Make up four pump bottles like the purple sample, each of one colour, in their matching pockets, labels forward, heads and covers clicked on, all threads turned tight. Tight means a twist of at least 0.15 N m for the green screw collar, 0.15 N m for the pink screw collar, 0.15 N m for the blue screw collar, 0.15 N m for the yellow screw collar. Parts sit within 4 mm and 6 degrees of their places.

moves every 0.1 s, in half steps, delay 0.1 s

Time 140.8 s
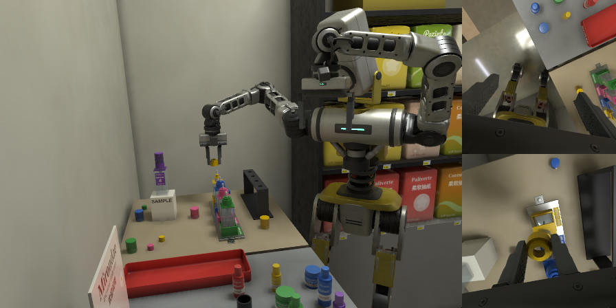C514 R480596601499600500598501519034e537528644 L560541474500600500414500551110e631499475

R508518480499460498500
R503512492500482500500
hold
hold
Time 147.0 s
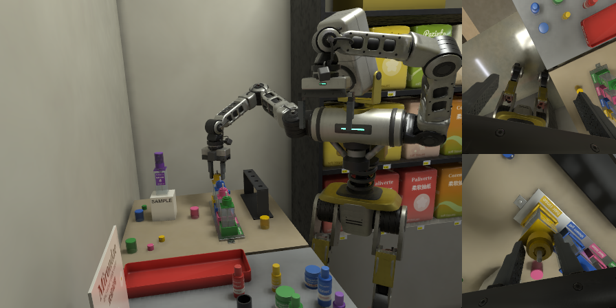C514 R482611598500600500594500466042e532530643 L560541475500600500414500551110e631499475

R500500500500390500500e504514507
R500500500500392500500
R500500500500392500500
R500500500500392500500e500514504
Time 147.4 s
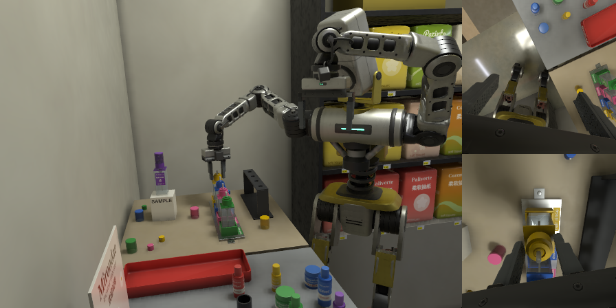C514 R482611598500600499588500547042e532532643 L560541474500600500414500551110e631499475

R500500500500390500500
R500500500500390500500
R500500500500392500500e498512501
R500500500500392500500
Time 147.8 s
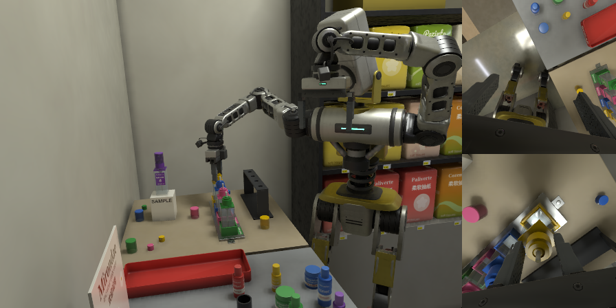C514 R482611598500600499525500597042e532534644 L560541474500600500414500551110e631499475

R500500500500398500500
R500500500500438500500
R500500500500478500500
hold
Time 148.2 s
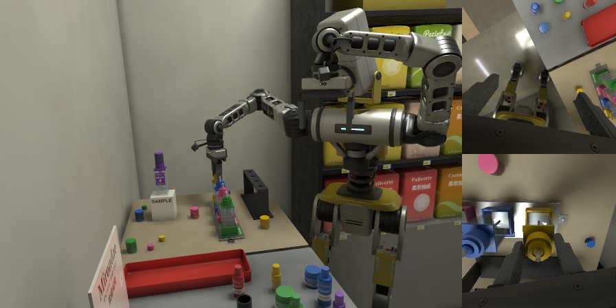C514 R482611598501600500458501591042e532536645 L560541474500600500414500551110e631499475

hold
R500500500500512500484
R500500500500528500500e501504502
R500500500500548500500
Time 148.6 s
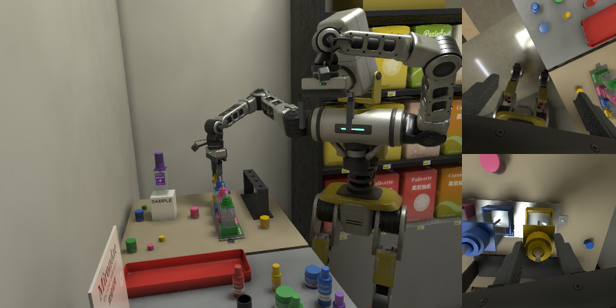C514 R482611598501600500459501591034e532535645 L560541474500600500414500551110e631499475

R500500500500568500500
R500500500500588500500
R500500500500602500500e498494496
R500500500500608500500
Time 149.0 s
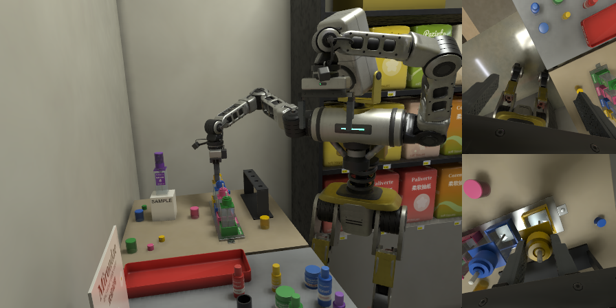C514 R482611598501600499509500600034e532534644 L560541474500600500414500551110e631499475

R500500500500608500500e498494496
R500500500500608500500
R500500500500610500500
R500500500500610500500e501492497
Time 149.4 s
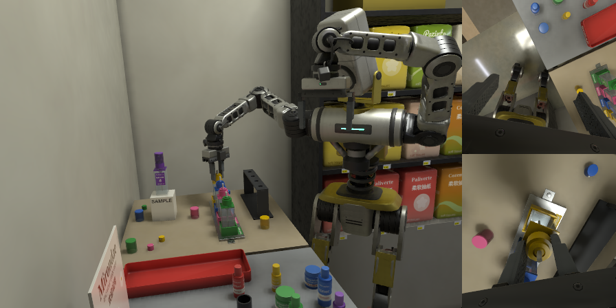C514 R482612598500600499579500561034e532533644 L560541474500600500414500551110e631499475

R500500500500608500500
R500500500500608500500
R500500500501610502500e497488495
R498500501501610502500
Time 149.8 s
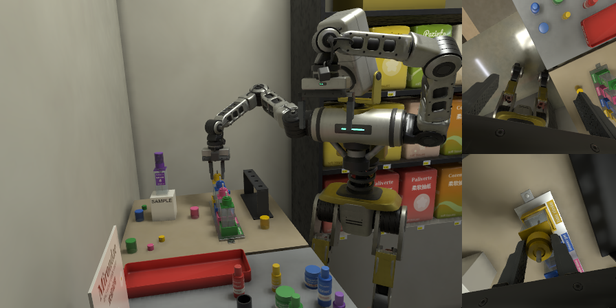C514 R482612598500600499599500483034e532530643 L560541474500600500414500551110e631499475

R498500501500608500500
R498500501500608500500e496490493
R500500500500610500500
R500500500500610500500
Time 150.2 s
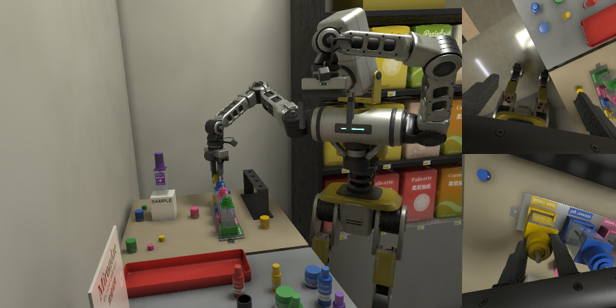C514 R482612598500600500554500416034e531527641 L560541474500600500414500551110e631499475

R500500500500608500500e496486493
R500500500502608499500
R500502500502610499500e495486491
R500502500501610502500
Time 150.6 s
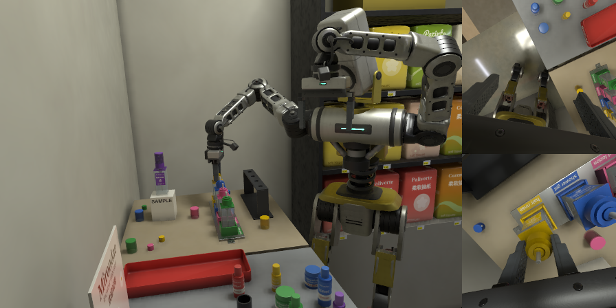C514 R482612598500600500474500403034e530524640 L560541475500600500414500551110e631499475

R499500503501608502500
R499500503500608500500e494484489
R498500501500610500500
R500502500502610499500
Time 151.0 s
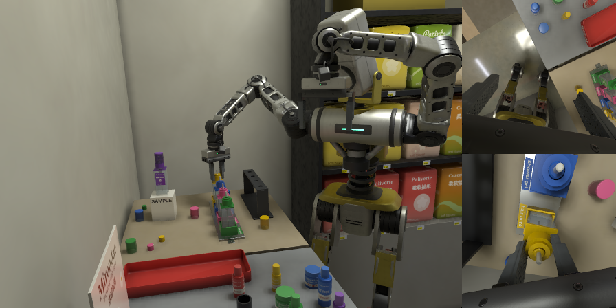C514 R482612598500600500411500454034e530520637 L560541474500600500414500551110e631499475

R500502500502608499500e494484488
R500502500500608500500
R500500500500602500500
R500500500500564500500
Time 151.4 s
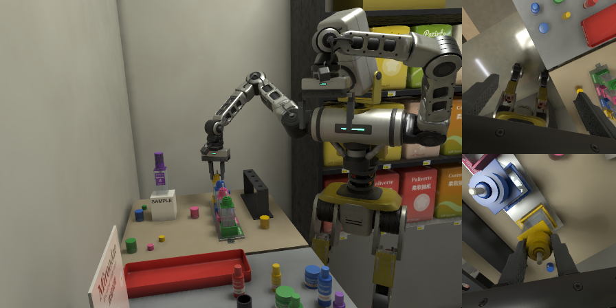C514 R482612598500600501406500535034e528516634 L560541474500600500414500551110e631499475

hold
hold
hold
R500500500500488500510
